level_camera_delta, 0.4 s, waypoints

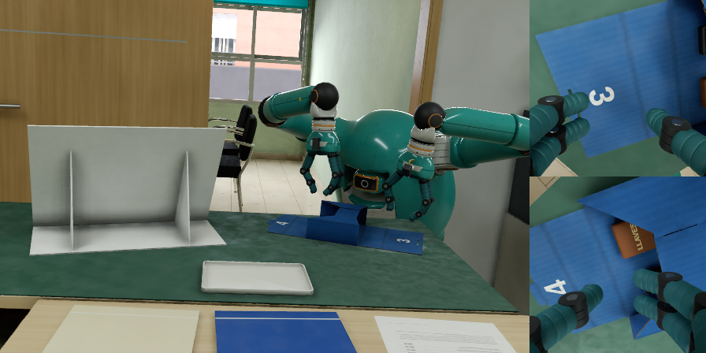R 166 342 1459, 3 100 -8, 85 -7 -52, 24, tips 0 -21 146, 12 20 147, -12 21 147. L 361 363 1371, -13 99 11, -83 -17 54, 45, tips 0 32 146, 12 -31 147, -12 -30 146. Base. Camera 447, 1 21 98, 100 -6 0

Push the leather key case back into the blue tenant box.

R481551490508471505501t500500500i500500500m500500500 L533525507497469498501t500500500i500501500m500500500
